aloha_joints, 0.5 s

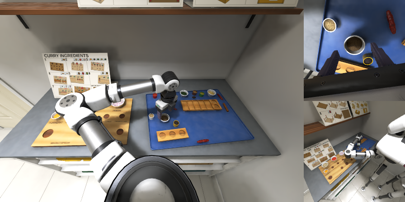R joints -53 91 85 128 86 93 64, 609 -74 75, 0 0 -100, 65 -76 0, 74. Torso joints 647. Base. Head 0 48. Camera 249 0 577, 67 0 -74, 0 -100 0
[-0.920, 1.583, 1.485, 2.238, 1.508, 1.632, 1.115, 0.68, 0.647, 0.000, 0.000, 0.000, 0.000, 0.837]

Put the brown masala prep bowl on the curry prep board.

[-0.922, 1.530, 1.568, 2.240, 1.601, 1.599, 1.116, 0.68, 0.648, 0.000, 0.000, 0.000, -0.002, 0.837]
